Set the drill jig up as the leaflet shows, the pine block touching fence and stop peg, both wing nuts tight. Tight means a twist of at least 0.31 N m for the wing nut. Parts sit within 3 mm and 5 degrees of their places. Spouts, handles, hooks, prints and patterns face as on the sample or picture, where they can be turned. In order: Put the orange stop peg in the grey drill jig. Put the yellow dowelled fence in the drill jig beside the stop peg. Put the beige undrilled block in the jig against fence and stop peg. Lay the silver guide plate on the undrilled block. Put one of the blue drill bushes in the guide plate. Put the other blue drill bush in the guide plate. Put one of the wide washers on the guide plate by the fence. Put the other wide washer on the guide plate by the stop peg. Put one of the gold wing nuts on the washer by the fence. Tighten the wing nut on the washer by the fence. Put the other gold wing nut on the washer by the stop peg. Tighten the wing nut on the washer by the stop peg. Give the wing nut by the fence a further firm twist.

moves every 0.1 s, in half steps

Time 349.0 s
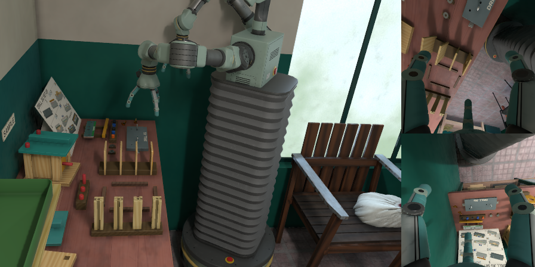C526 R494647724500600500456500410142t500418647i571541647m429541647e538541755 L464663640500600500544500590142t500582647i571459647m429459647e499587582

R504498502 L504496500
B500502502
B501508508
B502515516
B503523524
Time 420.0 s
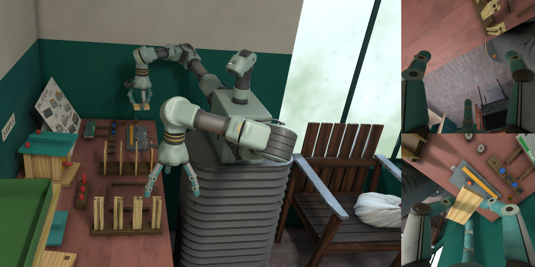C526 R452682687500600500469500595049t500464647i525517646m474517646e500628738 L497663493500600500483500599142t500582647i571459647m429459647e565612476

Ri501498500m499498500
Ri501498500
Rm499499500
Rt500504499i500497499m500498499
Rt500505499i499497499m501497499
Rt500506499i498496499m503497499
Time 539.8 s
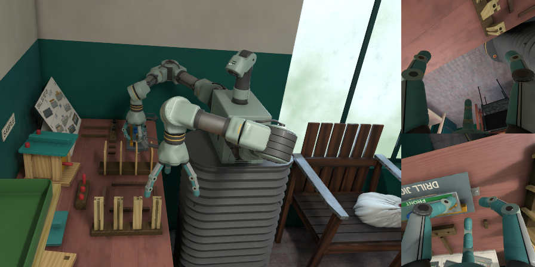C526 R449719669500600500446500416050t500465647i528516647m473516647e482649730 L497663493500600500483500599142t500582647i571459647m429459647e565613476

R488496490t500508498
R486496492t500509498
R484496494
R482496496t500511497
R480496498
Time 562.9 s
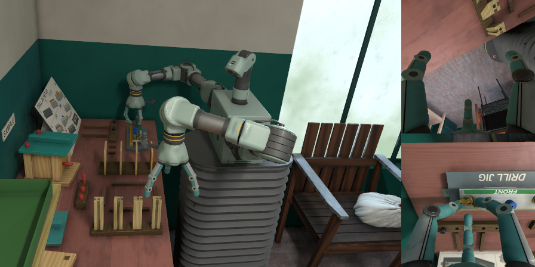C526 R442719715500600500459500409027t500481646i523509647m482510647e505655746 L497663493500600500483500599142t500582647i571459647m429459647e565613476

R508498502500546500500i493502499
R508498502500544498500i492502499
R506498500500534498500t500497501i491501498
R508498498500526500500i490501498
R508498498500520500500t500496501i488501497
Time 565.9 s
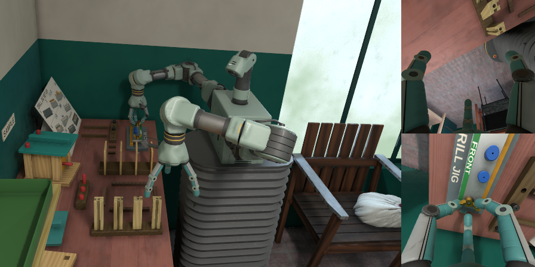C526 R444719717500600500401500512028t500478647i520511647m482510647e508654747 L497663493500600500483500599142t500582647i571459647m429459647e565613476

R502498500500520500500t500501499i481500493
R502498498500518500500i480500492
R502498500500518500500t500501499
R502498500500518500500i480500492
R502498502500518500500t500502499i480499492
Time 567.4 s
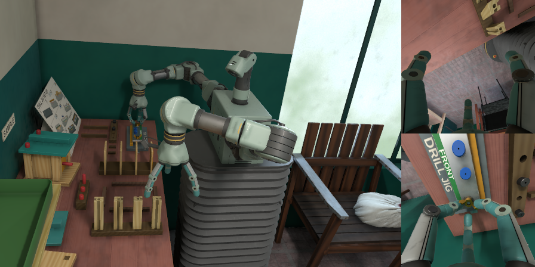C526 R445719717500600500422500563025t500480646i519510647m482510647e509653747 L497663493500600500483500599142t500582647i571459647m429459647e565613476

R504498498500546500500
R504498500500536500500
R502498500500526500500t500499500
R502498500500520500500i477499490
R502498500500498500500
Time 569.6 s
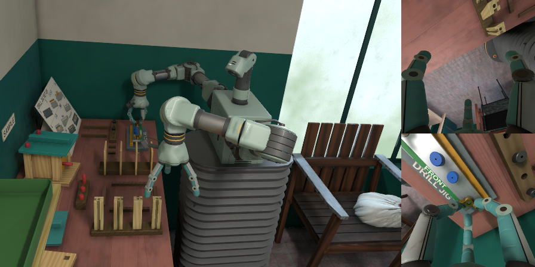C526 R447719717500600499451501587026t500480646i521510647m482510647e510654748 L497663493500600500483500599142t500582647i571459647m429459647e565613476

R496496500502476500500t500496502i470500487
R496494500502466500500
R496492500502462500500t500496502i472499487
R498488502502462500500t500496501
R500482502500464500500
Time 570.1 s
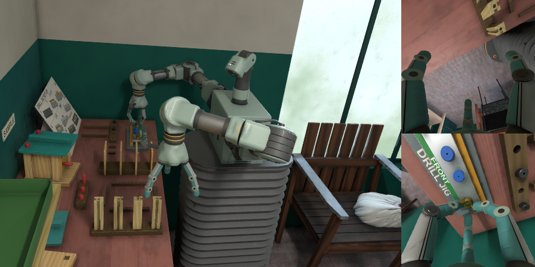C526 R445719717500600500431500573024t500479647i514511646m482510647e509653747 L497663493500600500483500599142t500582647i571459647m429459647e565613476

R502472502500474500500i478498488
R504466504500486500500i480498489
R504472504t500501500i484496490
R504486502t500503499i504499502
Ri515500508
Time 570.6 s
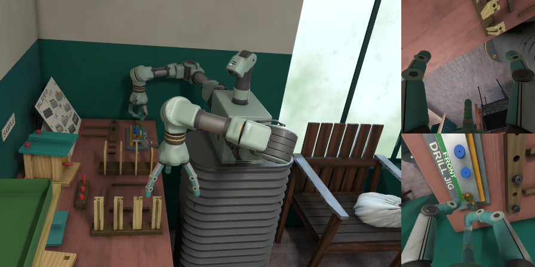C526 R446714717500600500421500561021t500477648i495510637m482510647e509653747 L498663493500600500483500599142t500582647i571459647m429459647e565613476

Rt500503499i520503510
Ri516500506
Ri511500503
Rt500498500i507500501m498501500
R502488500t500490500i511505501m491505500
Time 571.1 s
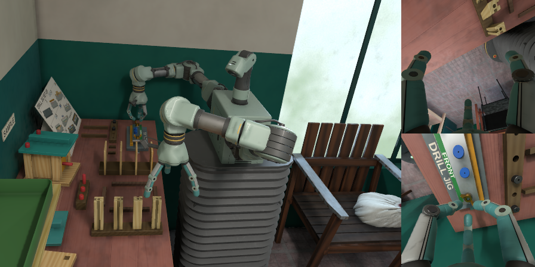C526 R445714717501600500421500561026t500479647i517511646m482510647e509653747 L497663493500600500483500599142t500582647i571459647m429459647e565613476

R502478500t500481500i517509500m484509500
R506464498t500476500i522512500m478512500
R514454496t500474500i524514500m476514500
R528440490t500473500i525514500m475514500
R544432486t500476500i525514500m475515500
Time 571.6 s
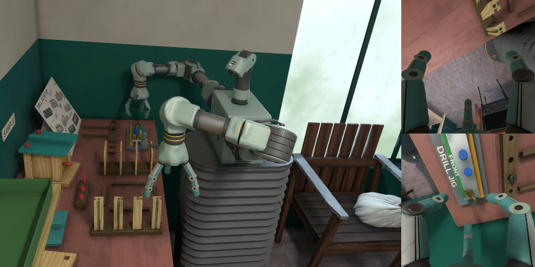C526 R447706717500600500421500561091t500446647i546527647m454526647e510651748 L497663493500600500483500599142t500582647i571459647m429459647e565613476

R552434484502498500500t500473499i525514499m475514499
R554444484t500482500m483510499
R544462486t500490500
R534480488t500495500i503502500
R520490494t500498499
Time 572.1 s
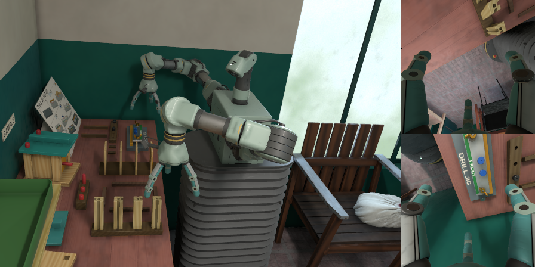C526 R458694713500600501420499561142t500419647i571541646m429541646e516652750 L497663493500600500483500599142t500582647i571459647m429459647e565613476

R510496498
hold
hold
hold
hold
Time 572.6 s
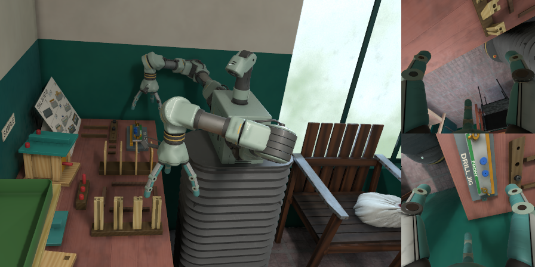C526 R459694713500600501420500561142t500418646i571541647m429541647e516652750 L497663493500600500483500599142t500582647i571459647m429459647e565613476

hold
hold
hold
hold
hold
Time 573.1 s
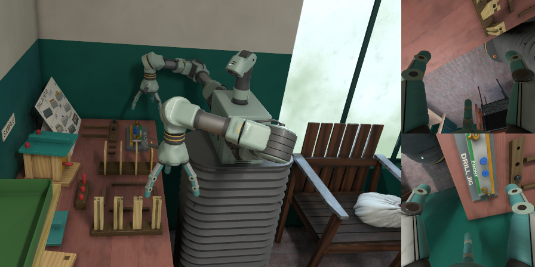C526 R459694713500600501420500561142t500418646i571541647m429541647e516652750 L497663493500600500483500599142t500582647i571459647m429459647e565613476

done
